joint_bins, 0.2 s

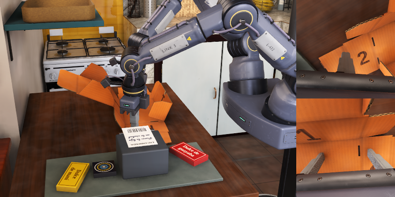R joints -13 45 -2 90 -31 43 35, 551 -125 16, 18 -1 -98, -5 -100 0, 108. L joints -6 52 1 69 -15 63 -18, 582 131 35, -3 -13 -99, -53 -84 13, 0. Torso joints 488. Base. Camera 763 1157 540, -20 -91 -37, -98 22 -1

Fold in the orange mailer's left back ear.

128 128 128 128 128 128 128 250 128 157 119 69 140 156 164 0 128 128 128 128
